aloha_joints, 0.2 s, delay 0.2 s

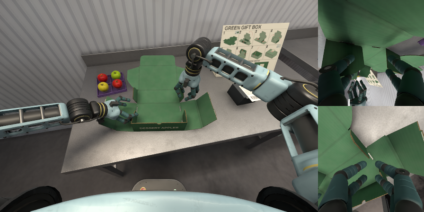R joints 77 33 -75 89 -100 96 -4, 511 -124 123, -1 4 -100, -53 -85 -3, 17, tips 18 -17 131, 19 17 131, -19 17 131, -19 -17 131. L joints 89 72 -118 125 -122 19 95, 460 146 70, 48 -58 -66, 85 51 16, 71, tips 19 44 131, 19 -43 131, -19 -44 131, -19 43 131. Torso joints 671. Base. Head 0 54. Camera 126 1 561, 59 0 -81, 0 -100 0
[1.559, 1.258, -2.064, 2.181, -2.126, 0.326, 1.654, 0.64, 0.019, 0.044, 0.131, 0.019, -0.043, 0.131, -0.019, -0.044, 0.131, -0.019, 0.043, 0.131, 1.337, 0.570, -1.304, 1.550, -1.741, 1.673, -0.064, 0.16, 0.018, -0.017, 0.131, 0.019, 0.017, 0.131, -0.019, 0.017, 0.131, -0.019, -0.017, 0.131, 0.671, 0.000, 0.000, 0.000, 0.002, 0.943]

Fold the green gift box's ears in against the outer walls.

[1.553, 1.260, -2.065, 2.181, -2.143, 0.323, 1.655, 0.68, 0.019, 0.044, 0.131, 0.019, -0.047, 0.130, -0.019, -0.046, 0.130, -0.019, 0.044, 0.131, 1.342, 0.564, -1.335, 1.496, -1.738, 1.624, -0.706, 0.15, 0.018, -0.016, 0.131, 0.019, 0.017, 0.131, -0.019, 0.016, 0.131, -0.019, -0.017, 0.131, 0.670, 0.000, 0.000, 0.000, 0.003, 0.943]
